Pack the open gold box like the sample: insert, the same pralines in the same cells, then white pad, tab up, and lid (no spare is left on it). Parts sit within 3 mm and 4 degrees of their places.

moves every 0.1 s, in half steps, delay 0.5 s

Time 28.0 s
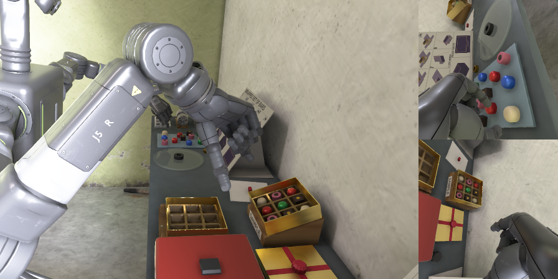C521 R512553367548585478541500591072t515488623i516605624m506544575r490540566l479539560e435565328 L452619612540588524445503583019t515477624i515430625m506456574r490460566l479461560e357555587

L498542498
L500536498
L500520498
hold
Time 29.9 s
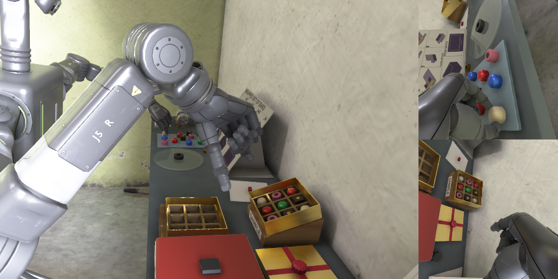C521 R512553367548585478541500591072t515488623i516605624m506544575r490540566l479539560e435565328 L452627611540588524445503583011t515472624i515435625m506457574r490460566l479461560e359556588

L524426422500520500500t501493498i501507498m500500497r500500497l500500498
L532456390500522500500
L540484368500522500500m500500497r500499497l500500498
L542496361500524500500
L545498363500526500500
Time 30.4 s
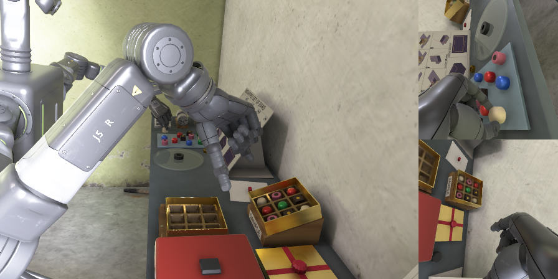C521 R512553367548585478541500591072t515488623i516605624m506544575r490540566l479539560e435565328 L453618610541588523446502584009t515470625i515436625m506456570r490460562l479461556e357554587

L543498363498526500500m500499498r499499499l500499499
L543498363498526498500
L542498361498528498500e568536505
L541498364500528500500e579540499
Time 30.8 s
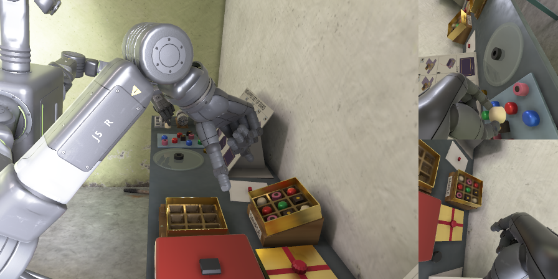C521 R512553367548585478541500591072t515488623i516605624m506544575r490540566l479539560e435565328 L459611587544588517459502591009t515470624i515436625m507456566r490459559l479460554e358555588

L541496366500530500500e589536495
L541500364500530500500e597542487
L543498365500530498500
L543498363498530500500
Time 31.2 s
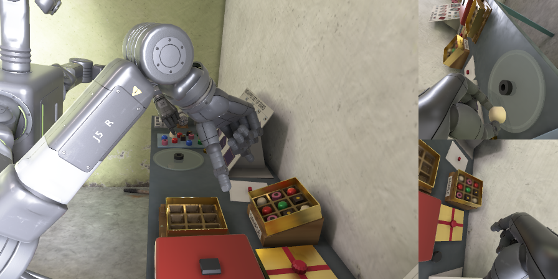C521 R512553367548585478541500591072t515488623i516605624m506544575r490540566l479539560e435565328 L468611559546588509477503597010t515470624i515436625m507455564r490458558l478459553e369562589

L541498366498528500500
L541498366500528500500e614526449
L539498366500530498500e614520439
L541498366500528498500e612516427
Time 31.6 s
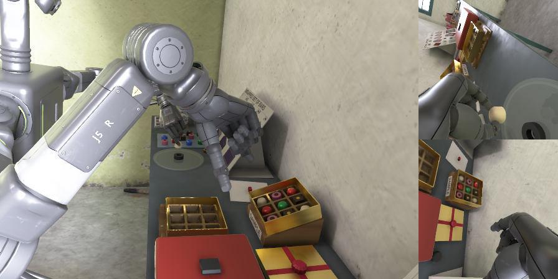C521 R512553367548585478541500591072t515488623i516605624m506544575r490540566l479539560e435565328 L477611532547588500497502600010t515470624i515436625m507455564r490458558l478459553e389570586

L541498364500528498500e610516416
L541496364500528500500e604510406
L541498364500526500500e596506398
L541496366500524498500e587502389
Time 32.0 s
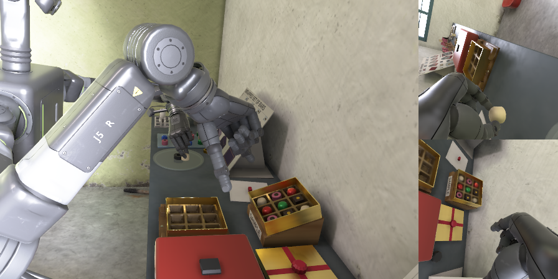C521 R512553367548585478541500591072t515488623i516605624m506544575r490540566l479539560e435565328 L485611504545589490517502599010t515470624i515436625m507455564r490458558l478459553e412576576

L539496366498524498500e577498381
L539496366498522498500e569494373
L541498366500520498500e561490362
L537504377500518498500e547490363
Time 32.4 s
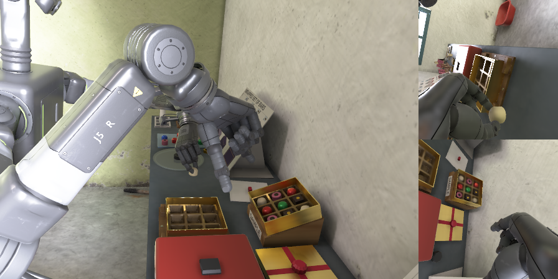C521 R512553367548585478541500591072t515488623i516605624m506544575r490540566l479539560e435565328 L494611476542589481536502593010t515470624i515436625m507455564r490458558l478459553e434578557

L532512392500516498500e531488374
L522524422500510500500e518488403
L510538459e508494447
L504534489498500498500e502500481
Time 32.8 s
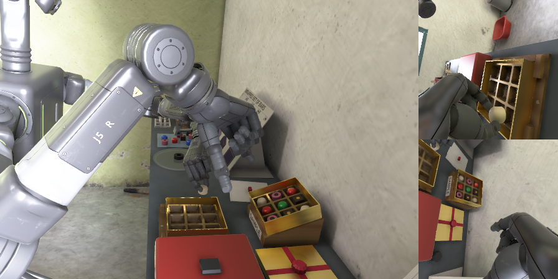C521 R512553366548585479541500591072t515488623i516605624m506544575r490540566l479539560e434565328 L502611448539588474551503586010t515470624i515436625m507455564r490458558l478459553e448577532

L500518502
hold
hold
hold
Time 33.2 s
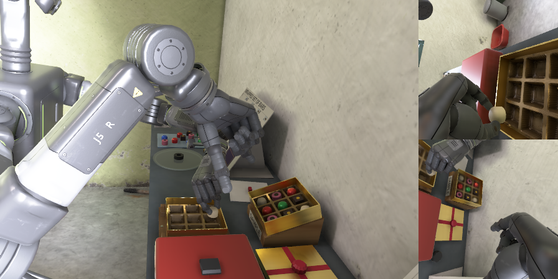C521 R512554366548585479541500591072t515488623i516605624m506544575r490540566l479539560e435565328 L508615428536589471559503581010t515470624i515436625m507455564r490458558l478459553e452575512

hold
hold
L496496503
L495496505
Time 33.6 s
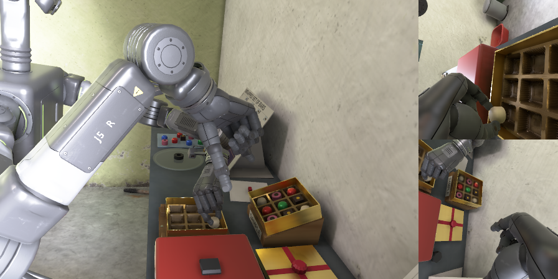C521 R512553367548585479541500591072t515488623i516605624m506544575r490540566l479539560e435565328 L509618427536588470559503581010t515470624i515436625m507455564r490458558l478459553e452575512

hold
hold
hold
L500506502
